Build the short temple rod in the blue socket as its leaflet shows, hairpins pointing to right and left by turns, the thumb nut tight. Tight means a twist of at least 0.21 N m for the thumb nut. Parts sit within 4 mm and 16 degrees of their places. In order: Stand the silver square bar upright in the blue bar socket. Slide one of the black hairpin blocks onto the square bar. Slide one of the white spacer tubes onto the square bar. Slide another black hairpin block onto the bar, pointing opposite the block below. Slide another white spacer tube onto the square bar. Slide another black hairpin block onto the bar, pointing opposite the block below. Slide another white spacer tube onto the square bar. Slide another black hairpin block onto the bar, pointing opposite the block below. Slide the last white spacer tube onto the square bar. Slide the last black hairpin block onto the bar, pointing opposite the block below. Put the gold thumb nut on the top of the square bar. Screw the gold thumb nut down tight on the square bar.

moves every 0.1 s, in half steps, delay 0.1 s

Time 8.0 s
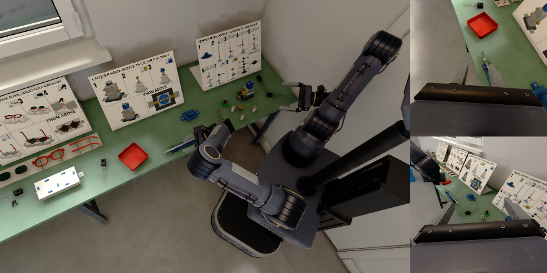C563 R612734422405522520515479597110e664643410 L503780374428567485481502598043e520697326

L513544555500462504500
L511540552500464504496
L510530541500472504500
R501498496 L507520526501482503500
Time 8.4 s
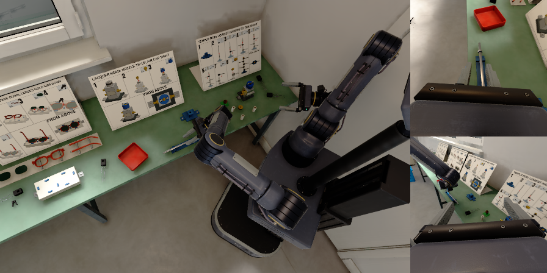C563 R612734422405522520515479597110e664643410 L505789385432565466456501590031e527710342

L504508512501492503500
L501502503
hold
hold
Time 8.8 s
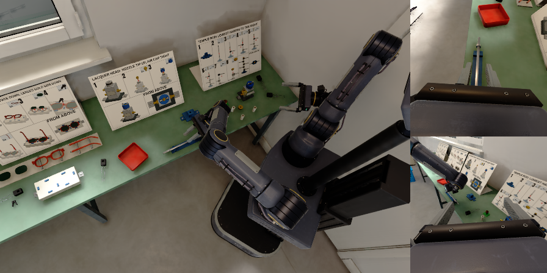C563 R612734421405522520515479597110e664643410 L506791388433564462451500587031e529712345

hold
L499498497
hold
L499498497
L499498497
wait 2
L487516488501498498500
L475534481
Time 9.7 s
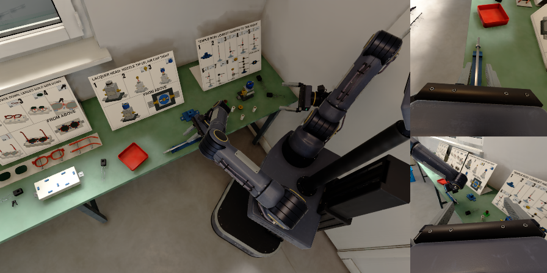C563 R612734422405522520515479597110e664643410 L505791388433564463451500587031e529713344

L472546478500496500500
L477546482
L487540488
L496532494
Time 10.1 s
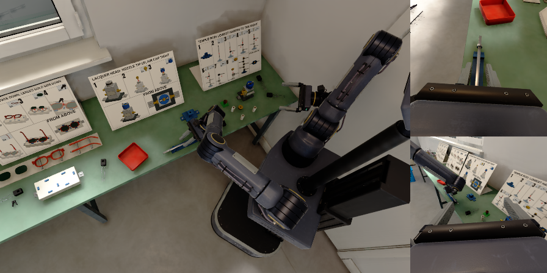C563 R612734421405522520515479597110e664643410 L500800384434564461449500586031e528719343

L501518498
L501506498
hold
L501498498502500501469
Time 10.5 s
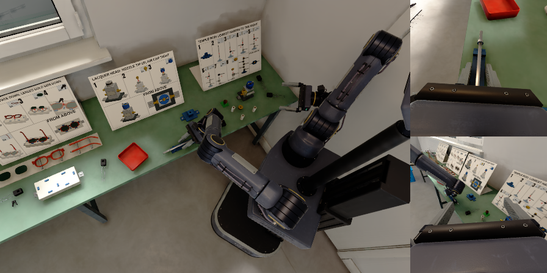C563 R612734422405522520515479597110e664643410 L500804384434564461449500586031e528721343

hold
hold
hold
hold
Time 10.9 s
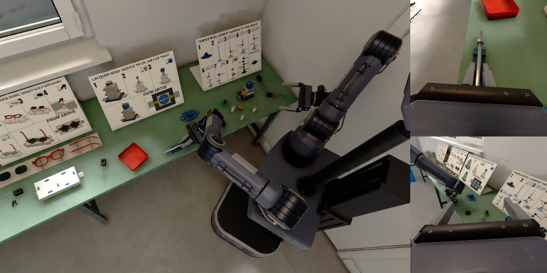C563 R612734421405522520515479597110e664643410 L500804384434564461449500586008e528721343

hold
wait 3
R498506495496496499500
R493518491491492494500
R489534489485486490500
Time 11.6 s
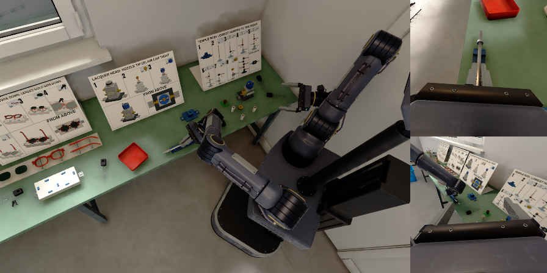C563 R611736421404524517512482598110e664643411 L500804384434564461449500586007e528721343

R484546487481482484500
R480558485478478480500e509516525
R477566487476476473500e512520529
R475574492476476469500e509522536 Le497506497
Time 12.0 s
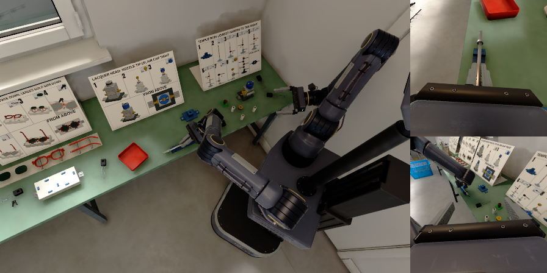C563 R606749419409541495494499600110e666647416 L500804384434564461449500586007e528721343

R470574499482478465500e503524540
R462574508487482462500e500530543
R455566521493488463500e495530543
R443558533499494465500e490534546
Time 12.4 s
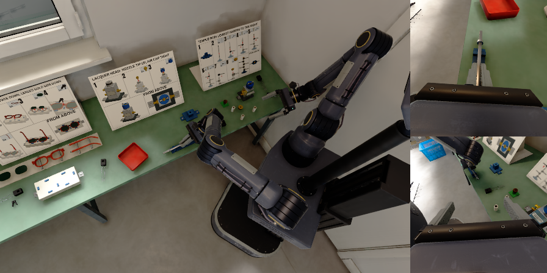C563 R599763421421559481484510598110e666653426 L500804384434564461449500586007e528721343

R432546541504500469500e487534544
R423530547508508475500e483534543
R414514547512514481500e479532541
R410500548512518487500e478532539
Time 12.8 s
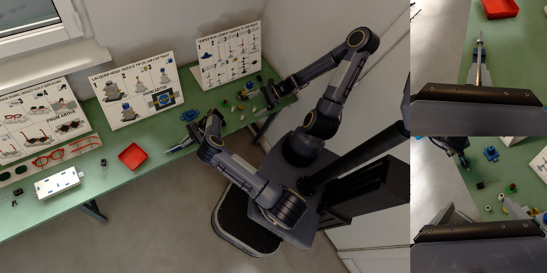C563 R581770431434574488490508599110e663660435 L500804384434564461449500586007e528721343

R414488541512520492500e478530534
R419478536512520498500e479528530
R429474527508520501500e481524525
R442476522507518503500
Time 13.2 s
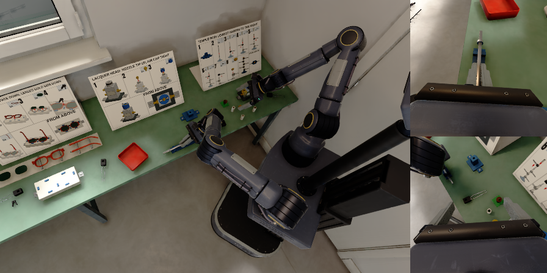C563 R565767439434575502504502600110e658665441 L500804384434564461449500586007e528721343

R458480513506512502500
R476486506503506503500
R491492501
hold
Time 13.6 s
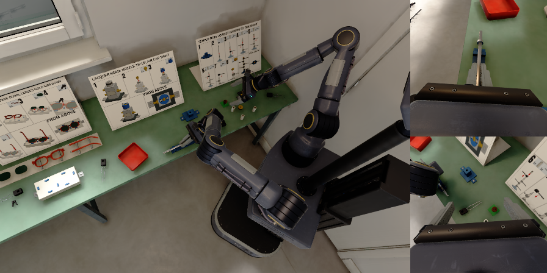C563 R560765440433574506508500600110e657668443 L500804384434564461449500586007e528721343

hold
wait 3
R501496496
R502496494500502500500
hold
